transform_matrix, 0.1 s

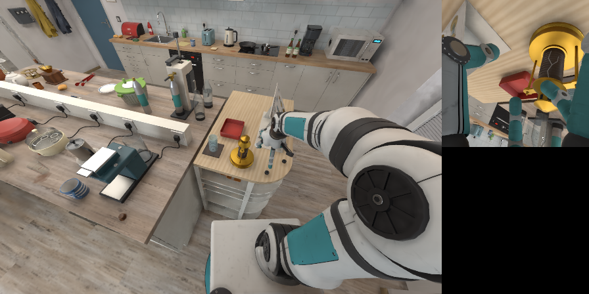R 504 -66 223, 42 -10 -90, 37 93 7, 69, tips 0 -42 147, 111 -37 131, 25 34 147, -25 34 147, -112 -36 129. Base. Camera 16 185 777, 65 -2 -76, -2 -100 0
matrix: -0.831 0.369 0.416 0.504 0.363 0.927 -0.097 -0.066 -0.421 0.070 -0.904 0.223; gripper: 0.069; thumb: 0.000 -0.042 0.147; index: 0.111 -0.037 0.131; middle: 0.025 0.034 0.147; ring: -0.025 0.034 0.147; little: -0.112 -0.036 0.129
base: 0.000 0.000 0.000

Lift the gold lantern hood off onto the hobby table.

matrix: -0.864 0.410 0.292 0.527 0.409 0.910 -0.067 -0.026 -0.293 0.062 -0.954 0.241; index: 0.113 -0.037 0.128; little: -0.113 -0.037 0.129
